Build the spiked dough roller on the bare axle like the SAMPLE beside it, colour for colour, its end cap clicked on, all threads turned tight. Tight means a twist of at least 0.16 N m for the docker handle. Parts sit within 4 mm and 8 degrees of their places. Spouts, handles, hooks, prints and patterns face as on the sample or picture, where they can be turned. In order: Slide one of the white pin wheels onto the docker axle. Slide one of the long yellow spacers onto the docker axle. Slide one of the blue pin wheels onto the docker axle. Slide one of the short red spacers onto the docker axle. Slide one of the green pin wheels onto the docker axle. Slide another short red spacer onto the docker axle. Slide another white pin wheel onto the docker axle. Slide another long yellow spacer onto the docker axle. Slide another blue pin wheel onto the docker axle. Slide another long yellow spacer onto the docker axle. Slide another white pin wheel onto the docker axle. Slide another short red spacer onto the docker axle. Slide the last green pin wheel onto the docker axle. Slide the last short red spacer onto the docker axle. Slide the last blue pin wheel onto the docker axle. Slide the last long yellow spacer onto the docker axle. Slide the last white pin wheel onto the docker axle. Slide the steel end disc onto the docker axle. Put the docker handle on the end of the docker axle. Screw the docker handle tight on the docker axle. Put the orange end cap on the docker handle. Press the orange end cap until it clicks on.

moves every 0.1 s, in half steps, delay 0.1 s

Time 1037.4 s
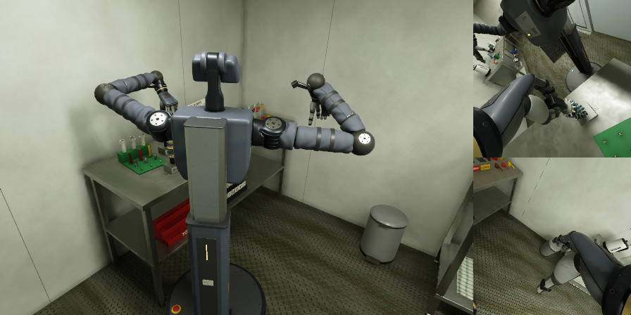C528 R596612564500600500559500581096t515488623i521606624m504606625r487607622l472604602e619607488 L412627604501600501437500578021t516470624i524434625m506435625r490457556l478458551e357584557

L502500500500582502500
L500500502500556502500e528486528
L498500501500526500500
L498500500500506500500
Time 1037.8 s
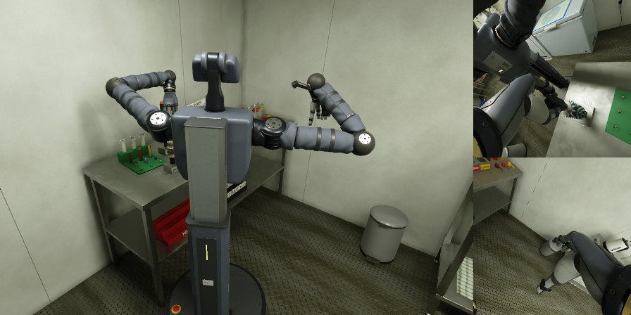C528 R596612564500600500559500581096t515488623i521606624m504606625r487607622l472604602e619607488 L413627604500600500487500599021t516470624i524434625m506435625r490457556l478458551e366580568

hold
hold
Lt499486496i499508498m500507497
Lt500495499i500503499m500503499
Lt500501500i500499500m500499500
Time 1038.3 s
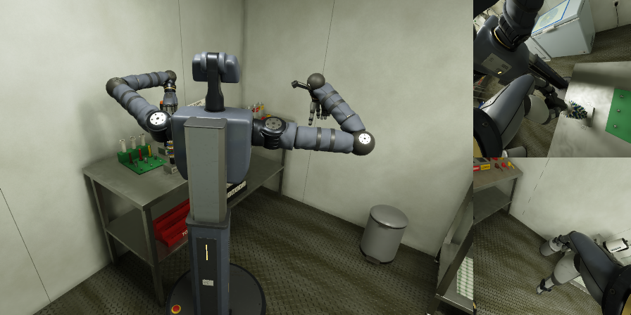C528 R596612564500600500559500581096t515488623i521606624m504606625r487607622l472604602e619607488 L412627604500600500487500599021t515470624i524434625m506435625r490457556l478458551e366580568

Lt500502500i500498500m500498500
Lt500503500i500497500m500497500
Lt500504500i500496500m500496500
Lt500509500i500492500m500492500r500500503l500501501
Lr500503506l501502505
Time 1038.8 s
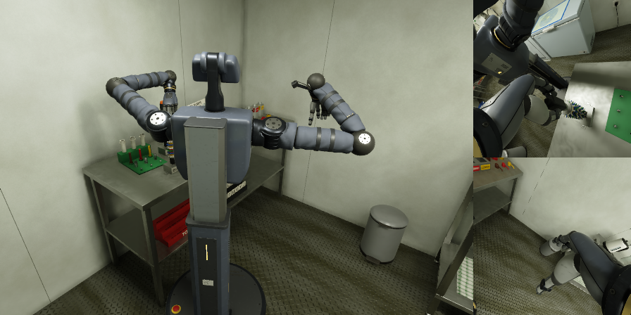C528 R596612564500600500559500581096t515488623i521606624m504606625r487607622l472604602e619607488 L412627604500600500487500599030t515475624i524430625m506430625r490457556l478458551e366580568

Lr500501504l500502504
Lr500502506l501502504
Lr500501505l500501504
Lr500502503
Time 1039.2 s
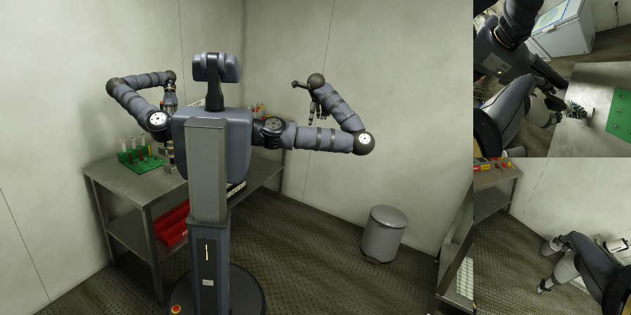C528 R596612564500600500559500581096t515488623i521606624m504606625r487607622l472604602e619607488 L412627604500600500487500599042t515482624i524424625m506424625r490459563l479461556e366580568

L500500500500498500500r500500502l500500503
L500500500500478500500
L500500500500452500500e481504479
L498500500500424500500
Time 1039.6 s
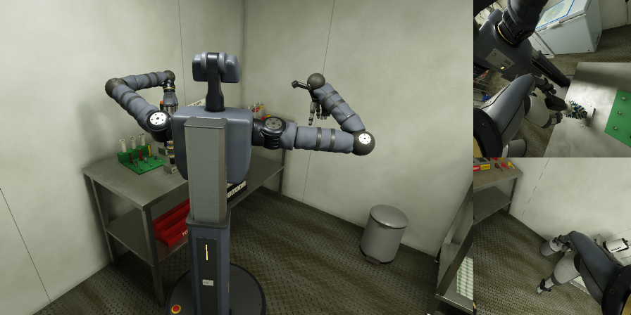C528 R596612564500600500559500581096t515488623i521606624m504606625r487607622l472604602e619607488 L413628604500600500475500597043t515482624i524424625m506424625r490460566l479461559e366580567

L498500500500402500500e455516443
L499500498500392500500
L499498498500390500500e444550422
L499498498500390498500
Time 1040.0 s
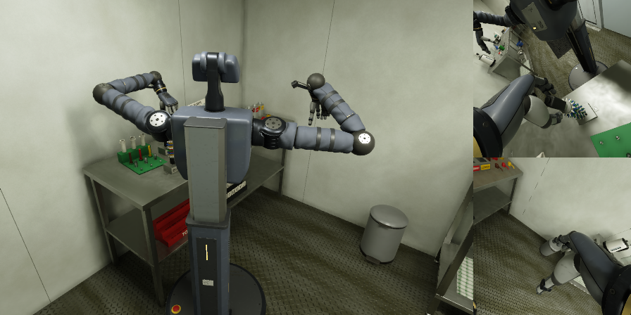C528 R596612564500600500559500581096t515488623i521606624m504606625r487607622l472604602e619607488 L412628604499600500416500554043t515482624i524424625m506424625r490460566l479461559e357584556

L500500500502390500500
L500500500500392500500
L502498499500394498500
L502498499500396500500
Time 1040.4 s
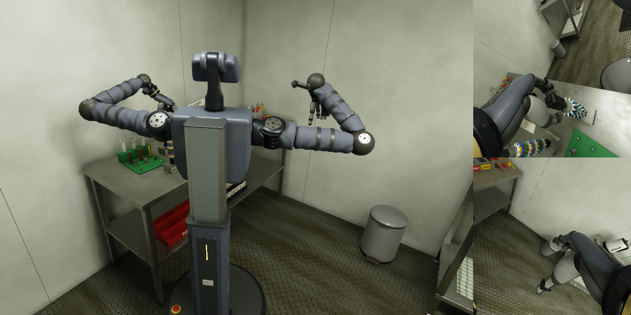C528 R596612564500600500559500581096t515488623i521606624m504606625r487607622l472604602e619607488 L412628604500600500403500474043t515482624i524424625m506424625r490460566l479461559e347596539

L500500500500398500500
L500500500500398500500
L500500500500398500500
L502498500500400500500
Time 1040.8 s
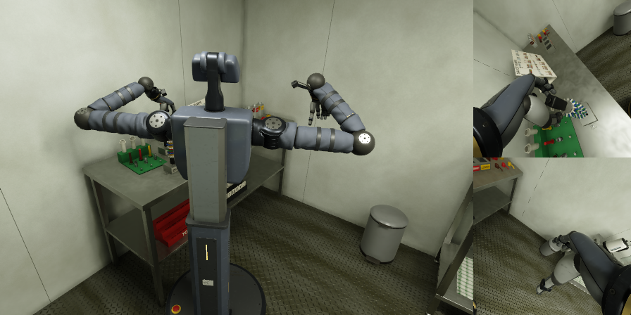C528 R596612564500600500559500581096t515488623i521606624m504606625r487607622l472604602e619607488 L412628604499600500450500413043t515482624i524424625m506424625r490460566l479461559e345604530

L501498502500400500500e512448540
L501500502500398500500
L500498502500396500500
L500502500498394500500e553406584
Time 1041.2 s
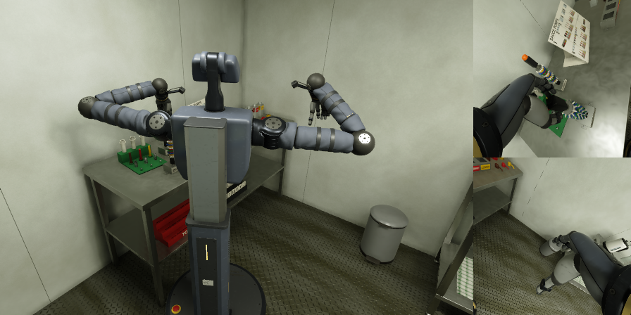C528 R596612564500600500559500581096t515488623i521606624m504606625r487607622l472604602e619607488 L412627604500600500524500403043t515482624i524424625m506424625r490460566l479461559e347594538

L500502500498390501500e566398583
L500500500498388501500
L502498500498388501500e574434575
L500500500498394501500e570444559
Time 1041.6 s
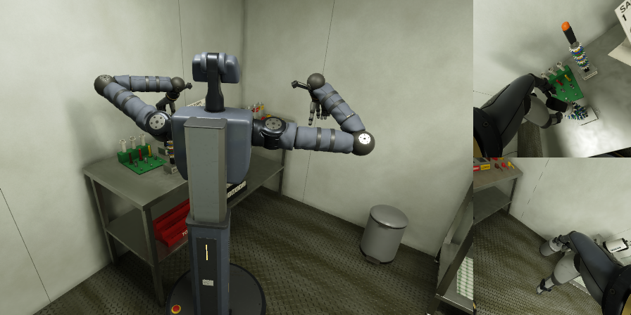C528 R596612564500600500559500581096t515488623i521606624m504606625r487607622l472604602e619607488 L412627604501600500588500453043t515482624i524424625m506424625r490460566l479461559e360575555

L500502500500410502500e559448536
L500500500500434500500e543462519
L500498500500466500500
L498500500500490500500
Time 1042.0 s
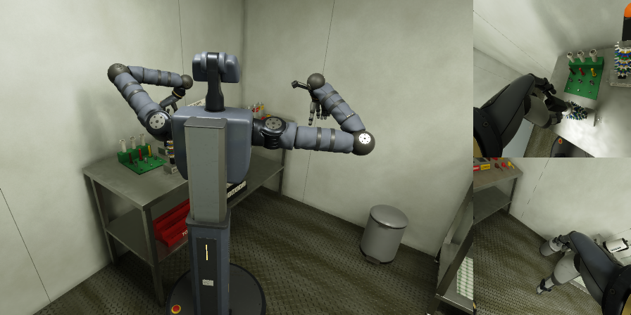C528 R596612564500600500559500581096t515488623i521606624m504606625r487607622l472604602e619607488 L412627604500600500599500511043t515482624i524424625m506424625r490460566l479461559e373564564

hold
L500500500
Lt500496500i500505500m500504500
Lt500489500i500512500m500511500
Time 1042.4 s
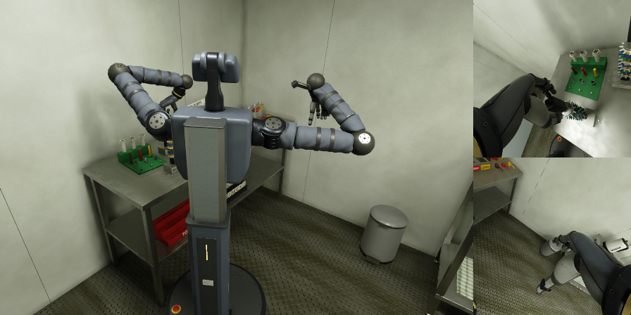C528 R596612564500600500559500581096t515488623i521606624m504606625r487607622l472604602e619607488 L412627604500600500599500513043t515482624i524424625m506424625r490460566l479461559e373563565

Lt500489500m500511500
Lt500489498i499504499m500504499r500500499l500500499
Lt500502500i500502500m500502500r499500500l501500500
Lt501490497i499507498m500505498r500500499l500500499
Lt502476492i498515496m499514495r500500497l500499498
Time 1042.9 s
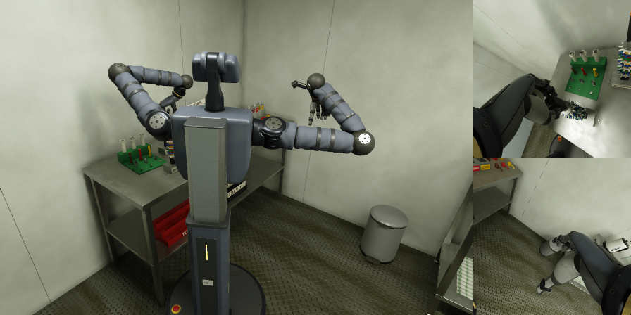C528 R596612564500600500559500581096t515488623i521606624m504606625r487607622l472604602e619607488 L412627604500600500599500512024t515472624i523433625m506433625r490460565l479461559e373563565

Lt505460482i497520493m499519492l501500497
Lt504462483m499517492r500500497l501499497
Lt504464484r500500497
L500500500500504500500t503468487i499517494m500515494l500500498
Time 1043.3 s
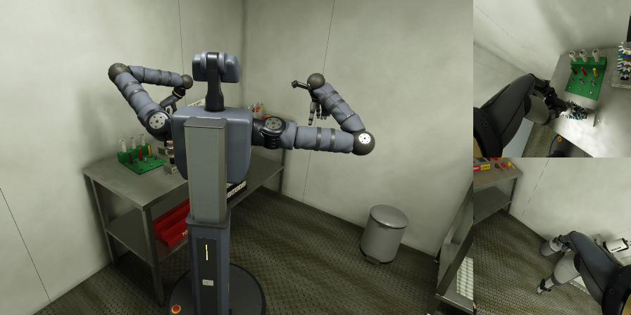C528 R596612564500600500559500581096t515488623i521606624m504606625r487607622l472604602e619607488 L412627604500600500599500512020t515471624i522436625m506436624r490460563l479461556e373563565

L500500500500526500500t503474490i499514495m500513495r500500497l500500498
L498500500500552498500t502478492i499512496m500510496l500500498
L499500498500580498500t501482495i499509498m499508497r500499497l500499498e457518460
L499500498500600500500t500486496i500508498m499507498l500499498
